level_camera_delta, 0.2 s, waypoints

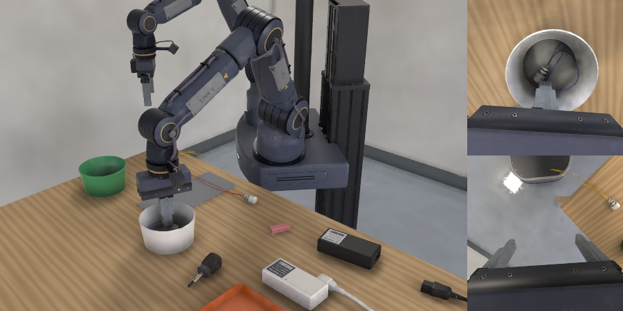R -270 533 1546, 0 100 0, 7 0 -100, 110. L -162 639 1004, 0 100 0, -93 0 -37, 0. Camera 1474, -1 43 90, 100 2 0

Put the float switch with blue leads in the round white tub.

R500500500500500500500 L500500501500500500513
